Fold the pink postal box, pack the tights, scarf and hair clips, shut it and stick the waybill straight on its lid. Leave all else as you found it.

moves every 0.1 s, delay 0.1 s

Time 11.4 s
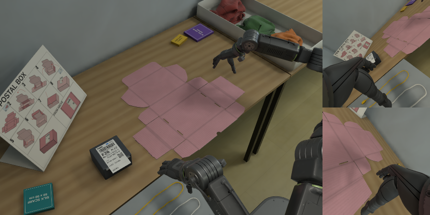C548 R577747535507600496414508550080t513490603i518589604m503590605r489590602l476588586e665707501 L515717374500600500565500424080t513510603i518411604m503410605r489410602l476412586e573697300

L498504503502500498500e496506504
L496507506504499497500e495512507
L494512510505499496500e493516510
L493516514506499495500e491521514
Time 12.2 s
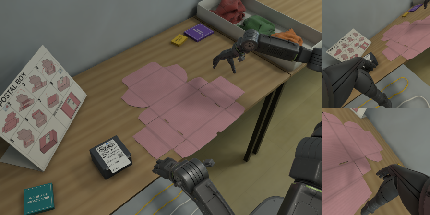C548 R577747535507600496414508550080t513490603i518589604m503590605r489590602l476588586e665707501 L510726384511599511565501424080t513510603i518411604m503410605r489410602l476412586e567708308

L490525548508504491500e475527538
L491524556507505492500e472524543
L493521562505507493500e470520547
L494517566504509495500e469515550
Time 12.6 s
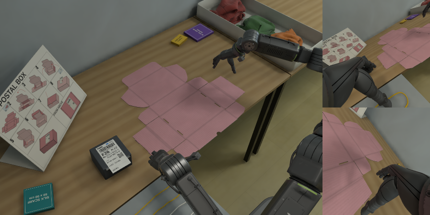C548 R577747535507600496414508550080t513490603i518589604m503590605r489590602l476588586e665707501 L507735401522596518561501420080t513510603i518411604m503410605r489410602l476412586e558716321

L495512568502510497500e467508553
L495508569500510499500e467501554
L495502567498510502500e467494553
L495498563496510504500e468487552
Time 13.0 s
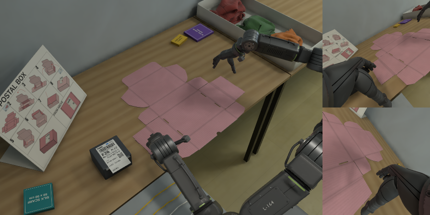C548 R577747535507600496414508550080t513490603i518589604m503590605r489590602l476588586e665707501 L505738423528595515551499414080t513510603i518411604m503410605r489410602l476412586e547717338

L493493557495509506500e471481548
L490489549494508508500e473475545
L488486542493506510500e476472540
L485484534493505511500e479470536
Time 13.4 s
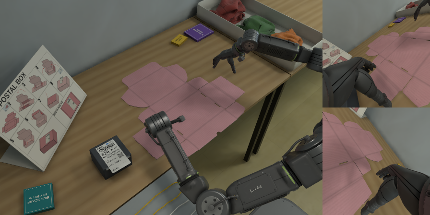C548 R577747535507600496414508550080t513490603i518589604m503590605r489590602l476588586e665707501 L502736439522597506542496410080t513510603i518411604m503410605r489410602l476412586e538710353

L483482527492504511500e482469531
L482481520493502511500e485470526
L483482515494501510500e488472522
L485483510495500509500e491476517
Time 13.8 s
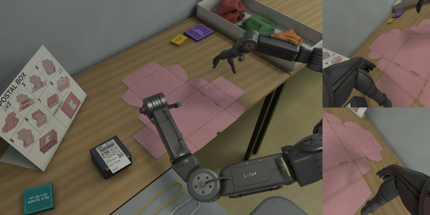C548 R577747535507600496414508550080t513490603i518589604m503590605r489590602l476588586e665707501 L495731447511599497540493409080t513510603i518411604m503410605r489410602l476412586e533701362

L487486506495500507500e494481513
L491489503497500506500e495486510
L495493502498500504500
hold
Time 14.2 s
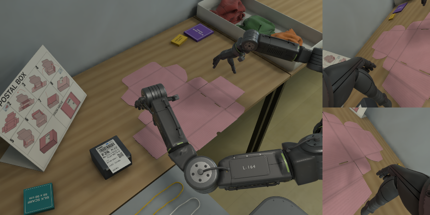C548 R577747535507600496414508550080t513490603i518589604m503590605r489590602l476588586e665707501 L491727449504600492540491409080t513510603i518411604m503410605r489410602l476412586e531695365

L500498500
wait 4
L502498499
L503498499
hold
hold
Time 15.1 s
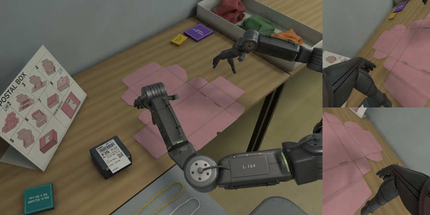C548 R577747535507600496414508550080t513490603i518589604m503590605r489590602l476588586e665707501 L491727449504600492540491409080t513510603i518411604m503410605r489410602l476412586e531695365

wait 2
Lm500503500
Li498500500m500520498r500513501l500504502
Li496500500m501543484r500537494l502524506
Li496500500m502546463r502552471l505549493
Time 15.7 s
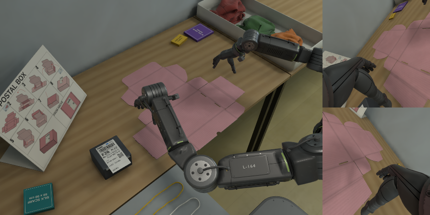C548 R577747535507600496414508550080t513490603i518589604m503590605r489590602l476588586e665707501 L491727449504600492541491409080t513510603i517411604m503424604r489418603l476415587e531695365

Li497500500m501529463r502540456l506549469
Lm501510477l504528462
Lr501503484l501506472
Lm500501496l500500491
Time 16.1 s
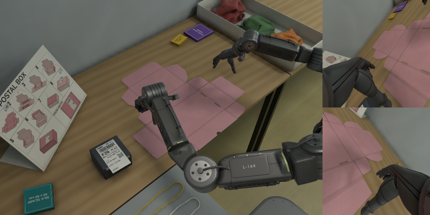C548 R577747535507600496414508550080t513490603i518589604m503590605r489590602l476588586e665707501 L491727449504600492541491409061t513511603i513411604m505463566r491466560l482468557e531695365

R501500499 L501500500r500500496l501500496
R501516501 L499515503l500500498
R501535502 L496535506r500500498
R502545503 L494552509r500500499
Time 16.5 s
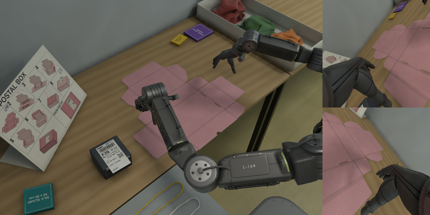C548 R577749535507600496414508550080t513490603i518589604m503590605r489590602l476588586e665708501 L491729449504600492541491409061t513511603i513411604m505463563r492466556l482468551e531696366

R501543502 L493560511
R502534501 L493563511
R502526500 L493563511
R501516499 L495555509
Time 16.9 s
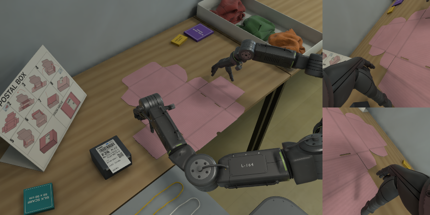C548 R577762536508600496414509550080t513490603i518589604m503590605r489590602l476588586e664713498 L488748453504600492540491409061t513511603i513411604m505463563r492466556l482468550e534704372

L497544506
R501503500 L499532503
L500524501
L501516501
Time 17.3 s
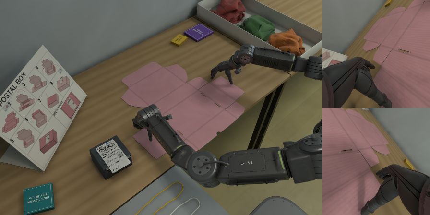C548 R577765536507600496414508550080t513490603i518589604m503589605r489590602l476588586e663713497 L487763455504600492540491409061t513511603i513411604m505463563r492466556l482468550e537708377

hold
hold
hold
R505501495 L505500495
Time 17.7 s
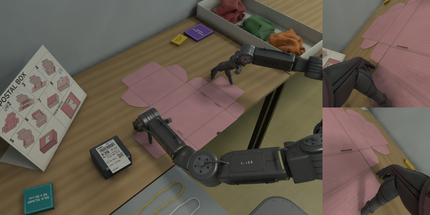C548 R577765536507600496414508550080t513490603i518589604m503589605r489590602l476588586e663713497 L487766455504600492540492409061t513511603i513411604m505463563r492466556l482468550e537709378

R511500492m500501501 L510499492
R526500491 L524499492e498501477
R540500493499501499500 L538499494
R551500495m500496501 L549499497500501499500
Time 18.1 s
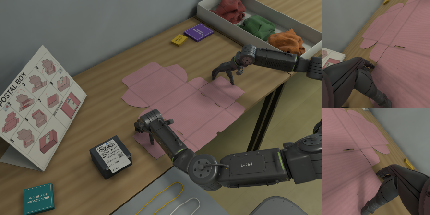C548 R581765534507600497414507550080t513490603i518590604m503593605r489590602l476588586e671715498 L491766453503600492541492409062t513511603i512409603m505463563r492466556l482468550e537710371

R556500497m500496501 L554499499i501502501
R557501498 L554500500i501503501
R557501498499501499500m500496500 L554500501500501499500
R556501497 L553500501
